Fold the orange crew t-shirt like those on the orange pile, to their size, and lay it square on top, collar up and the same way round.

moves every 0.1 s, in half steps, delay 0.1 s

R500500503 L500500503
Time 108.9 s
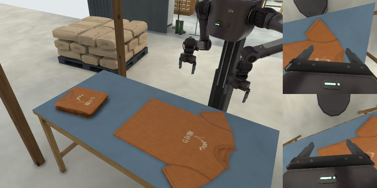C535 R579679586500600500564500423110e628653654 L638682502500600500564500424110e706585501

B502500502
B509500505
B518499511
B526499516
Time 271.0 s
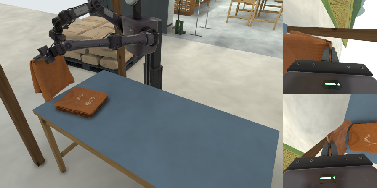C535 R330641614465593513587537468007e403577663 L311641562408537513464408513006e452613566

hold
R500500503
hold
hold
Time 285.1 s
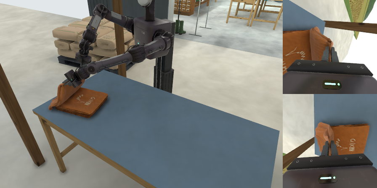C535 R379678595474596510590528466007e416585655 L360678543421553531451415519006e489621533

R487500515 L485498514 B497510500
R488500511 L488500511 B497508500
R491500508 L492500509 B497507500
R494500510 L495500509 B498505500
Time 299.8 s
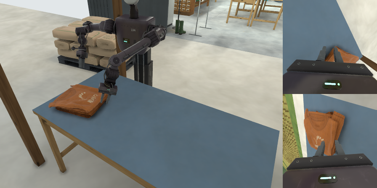C535 R368686619493585449515552584034e369634725 L433693507466594494408466483025e512607561

R460502533480474498500
R458504528476476497500e554534531
R455506524475476495500e537528518
R455506522475474495500e517514507
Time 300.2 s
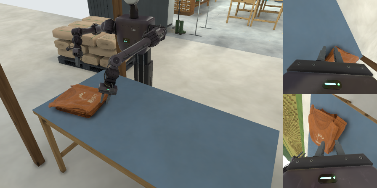C535 R358686625506576435499565576034e383643737 L433693507466594494408466483025e512607561

R454508521475474495500e500500500
R453510517477476494500e484494490
R452512513477476494500
R451514511475476495500
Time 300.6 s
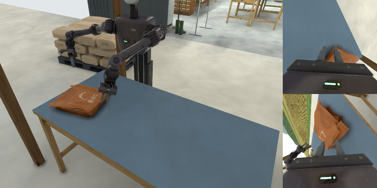C535 R347688630523563425489578562034e384644737 L433693507466594494408466483025e512606561

R450514509475476495500
R452514507477476493500
R453514504477476493500
R456514501478480496500
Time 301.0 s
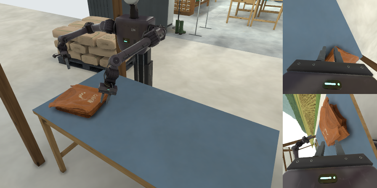C535 R336692631541546421484589544034e372637729 L433693507466594494408466483025e512607561

R463512501482484497500
R471508503486488496500
R484504501491490499500
R497502503496494499500
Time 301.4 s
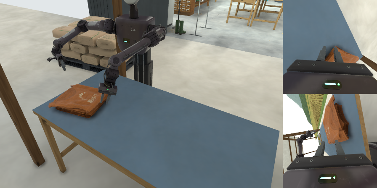C535 R328694631551535422481594530034e361628716 L433693507466594494408466483025e512606561

hold
hold
hold
hold
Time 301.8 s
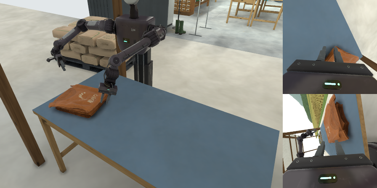C535 R327695631553534422481594528034e360626714 L433693507466594494408466483025e512606561

hold
R504498501
R506498500
hold
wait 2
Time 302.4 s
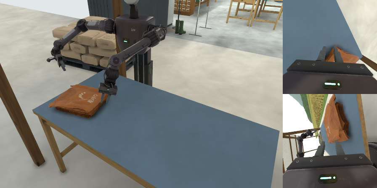C535 R328695631553534422481594528034e360626714 L433693507466594494408466483025e512606561

R503502501 L503504501
R503514501e500514500 L503514501e498516501
R504530501e500532500 L503530501e498532501
R503542501e500542500 L503544501e498544501
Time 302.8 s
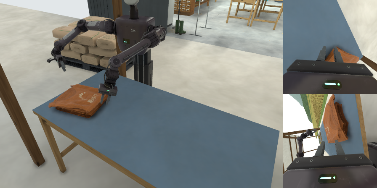C535 R328697631553534422481594528034e360627714 L433696507466594494408466483025e512608561

R502550499e499542498 L503552501e497550499
R503550501e499542498 L504550501e497548499
R503542501e500542500 L504542501e498544501
R503542501e500542500 L503542501e498544501
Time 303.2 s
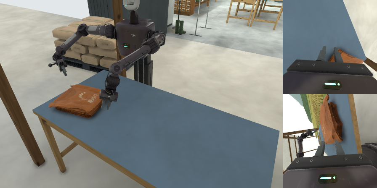C535 R328708631553534422481594528034e360637714 L433707507466594494408466483025e511618561

R503540501e500544500 L503542501e498544501
R503542501e500544500 L503542501e498544501
R503534501e500546500 L503536501e498542501
R504522501e500536500 L503522501e498530501
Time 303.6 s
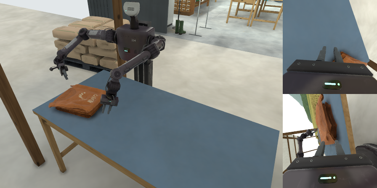C535 R328718631553534422481594529034e360647714 L433717507466594494408466483025e511628561

hold
L503500501
hold
hold
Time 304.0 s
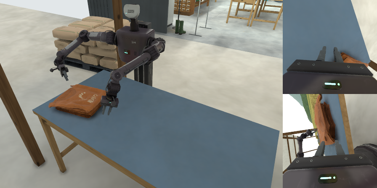C535 R328719631553534422481594528034e361651714 L433718507466594494408466483025e512631561

hold
R506502498500500500508
R511504495
R515508489498498501500
R519512486497498499500
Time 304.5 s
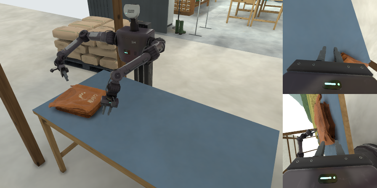C535 R329720630553534422481594528034e361651714 L433718507466594494408466483025e512631561

R519512486
R516510485
R514508485498500501500e490494482
R511506488e487494471
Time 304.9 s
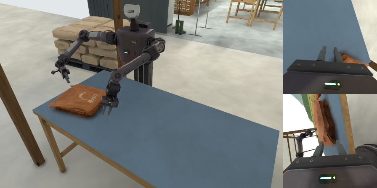C535 R332723627554533422481594527042e360650713 L433718507466594494408466483025e512631561

R513502490e485500467
R518500490496500499500e489502472
R520502490e498506486
R517502488497498499500e500504494
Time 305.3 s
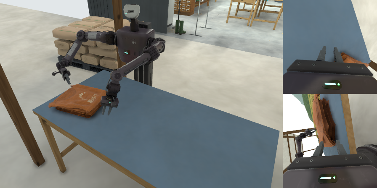C535 R334724624554532422482595526042e357650707 L433718507466594494408466483025e512632561

R519500481497498499500e500504494
R524506478497498499500e498502492
R525504471e497500497
R525504473
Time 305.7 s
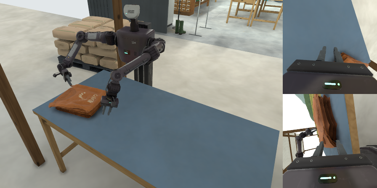C535 R338725620556530422482595524042e357651705 L433718507466594494408466483025e512632561

R525500471
R523502474e501500497
R520502477500500500500e501502497
R517502480e499504496
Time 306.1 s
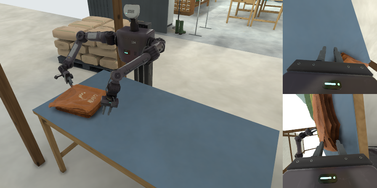C535 R343726613556529423482596524042e357650705 L433718507466594494408466483025e512632561

R512500486
R510498491
R505498496
hold
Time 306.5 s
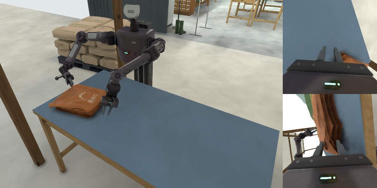C535 R346726610556529423483596524042e357651705 L433718507466594494408466483025e512632561

hold
R503500501500500500460
R503500501500500500460
R503500501500500500460
hold
R502498499500500500474
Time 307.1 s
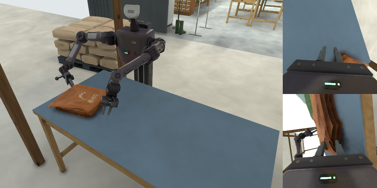C535 R346726610556529423483596524026e356651705 L433718507466594494408466483025e512632561

hold
hold
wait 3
R500500500
R499500496500498500500
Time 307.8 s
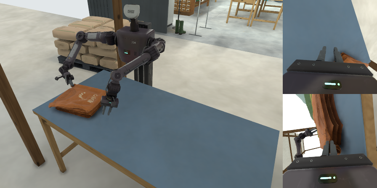C535 R346726609556529423483596524003e356651705 L433718507466594494408466483025e512632561

R498498492500496500500
R496498489500496500500
R493498485498494501500
R493498485498494501500
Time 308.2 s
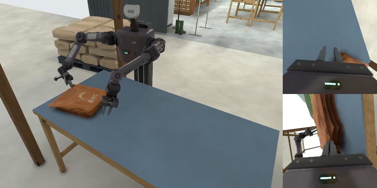C535 R345726608558529424483596524003e356652702 L433718507466594494408466483025e512632561

R493500485500494500500
R493498483500494500500
R493498483501494502500
R493498483501496502500
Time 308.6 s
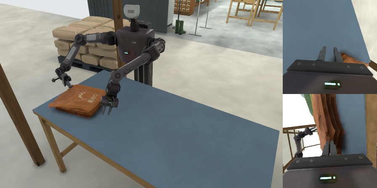C535 R343726604562529427481596522003e354654696 L433718507466594494408466483025e512632561

R491498486500496500500
R495500489500496500500
R497498490500496500500
R500498494
